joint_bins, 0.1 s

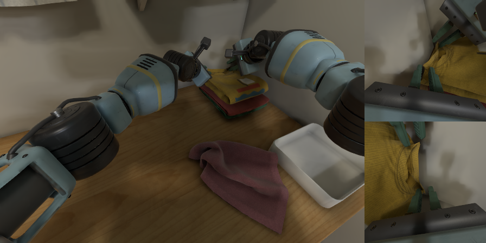R joints 124 11 -97 24 -77 39 -105, 867 -196 79, 71 24 -66, 60 30 75, 18. L joints 114 -10 -72 26 65 -28 -28, 821 -90 79, 74 -48 -48, -68 -57 -46, 18. Torso joints 301. Base. Head 0 45. Camera 228 0 404, 71 0 -71, 0 -100 0

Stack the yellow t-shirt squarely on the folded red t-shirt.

130 130 127 131 127 129 131 42 128 133 127 137 124 125 135 42 128 128 128 128 128 128
